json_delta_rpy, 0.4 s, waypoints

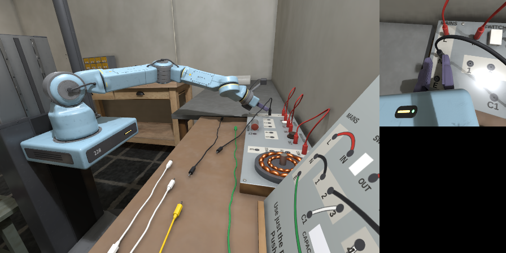R 748 363 65, 80 26 -55, 32 -95 1, 21. Base. Camera 693 -494 304, -31 88 -35, 95 31 -7

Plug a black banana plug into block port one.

{"arm": {"position": {"x": -56.9, "y": -30.1, "z": 43.5}, "rotation": {"roll": -14.3, "pitch": 15.0, "yaw": 8.1}}, "base": {"forward": 0.0, "left": -0.2, "turn_left": 0.0}}
